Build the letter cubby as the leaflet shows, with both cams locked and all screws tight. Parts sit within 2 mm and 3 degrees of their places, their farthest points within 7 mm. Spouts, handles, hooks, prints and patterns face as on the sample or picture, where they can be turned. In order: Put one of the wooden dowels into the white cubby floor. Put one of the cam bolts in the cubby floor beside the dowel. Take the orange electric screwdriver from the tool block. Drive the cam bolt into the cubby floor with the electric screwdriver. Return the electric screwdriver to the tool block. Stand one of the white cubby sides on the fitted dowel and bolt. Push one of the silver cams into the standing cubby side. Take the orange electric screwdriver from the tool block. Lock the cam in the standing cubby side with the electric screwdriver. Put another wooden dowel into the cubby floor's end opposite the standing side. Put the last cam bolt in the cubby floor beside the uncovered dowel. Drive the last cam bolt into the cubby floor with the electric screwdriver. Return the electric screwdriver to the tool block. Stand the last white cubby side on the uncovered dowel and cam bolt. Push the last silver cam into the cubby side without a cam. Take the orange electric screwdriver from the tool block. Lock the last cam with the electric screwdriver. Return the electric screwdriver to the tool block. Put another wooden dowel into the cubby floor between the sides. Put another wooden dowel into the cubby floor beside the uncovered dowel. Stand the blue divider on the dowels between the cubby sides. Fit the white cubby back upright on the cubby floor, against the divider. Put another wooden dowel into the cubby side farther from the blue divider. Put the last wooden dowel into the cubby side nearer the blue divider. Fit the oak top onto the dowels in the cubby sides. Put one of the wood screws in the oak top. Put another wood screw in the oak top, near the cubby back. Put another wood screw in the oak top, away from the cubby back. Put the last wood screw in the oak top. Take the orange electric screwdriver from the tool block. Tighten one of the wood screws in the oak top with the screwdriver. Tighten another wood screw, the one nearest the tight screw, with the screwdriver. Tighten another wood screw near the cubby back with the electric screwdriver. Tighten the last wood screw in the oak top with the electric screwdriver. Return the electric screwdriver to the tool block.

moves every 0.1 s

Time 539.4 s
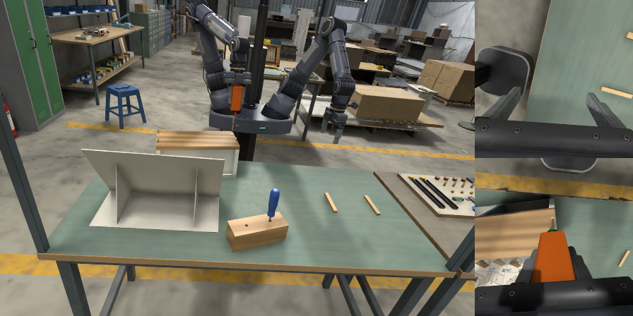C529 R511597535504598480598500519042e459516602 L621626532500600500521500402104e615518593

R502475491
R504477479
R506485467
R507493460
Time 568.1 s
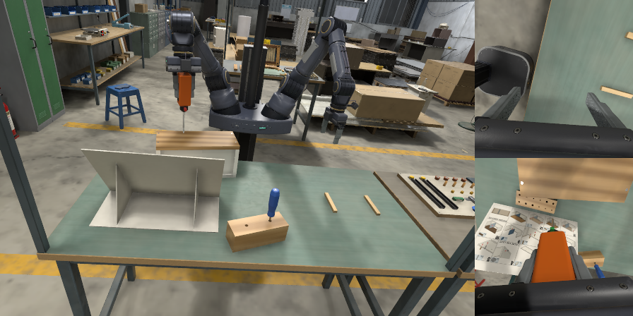C529 R464580482507598482594500535042e453532571 L621627532500600500521500402104e615518593

R500498502499500500500
hold
hold
R500499501
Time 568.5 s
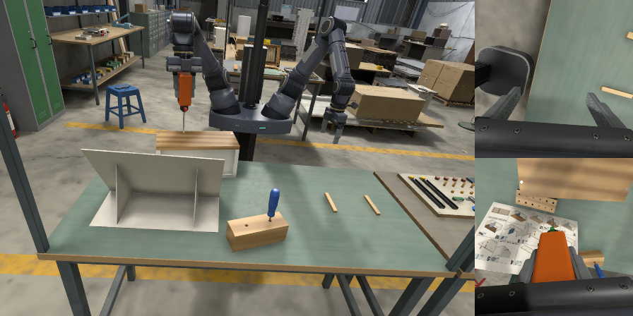C529 R464580482507598481594500535042e453532571 L621626533500600500521500402104e615518593

hold
R499499502
hold
hold
hold
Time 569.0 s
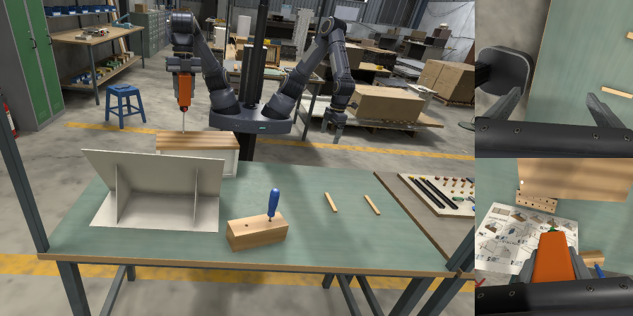C529 R464580482507598481594500535042e453532571 L621626533500600500521500402104e615518593

B502502500
B507508500
B514516500
R503499499 B521524500
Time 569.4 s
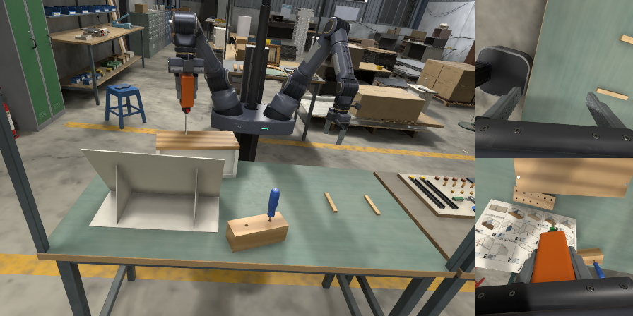C529 R468580479507598481594500535042e456532568 L625626529500600500521500402104e618518590

B528530500
B534537500
B538542500
B541546500
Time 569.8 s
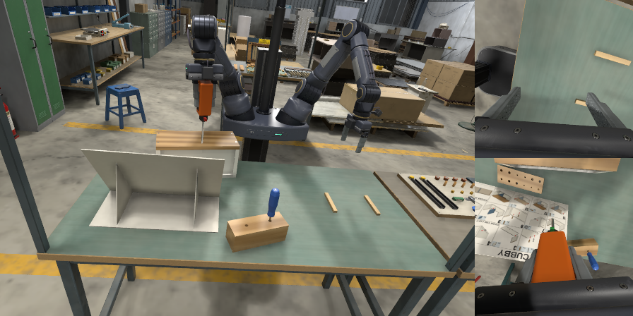C529 R485580463507598481594500535042e472532554 L643627513500600500521500402104e634518576

B543548500
B544550500
B543548500
B543547500
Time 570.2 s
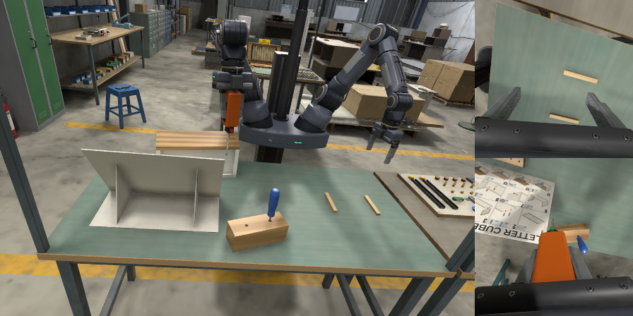C529 R507580444507598481594500535042e494532536 L665627495500600500521500402104e656518558

B539543500
B536540500
B531535500
B525528500
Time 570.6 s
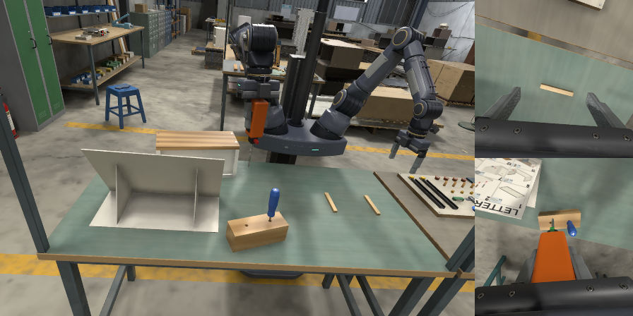C529 R524580430507598481594500535042e511532521 L682627480500600500521500402104e674518543

B518520500
B511512500
hold
hold
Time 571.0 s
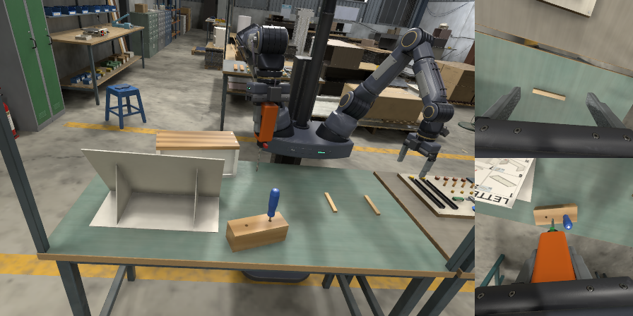C529 R529580426507598481594500535042e517532516 L686627477500600500521500402104e680518538

hold
hold
hold
hold
